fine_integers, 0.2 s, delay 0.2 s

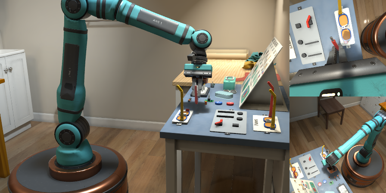R 610 245 81, 17 -38 -91, -91 -41 0, 9. Camera 1307 -836 432, -65 71 -27, 74 67 -3
60969,24461,8090,24065,-15550,5153,888

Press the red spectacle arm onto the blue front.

58609,22622,7060,21976,-14234,8490,0
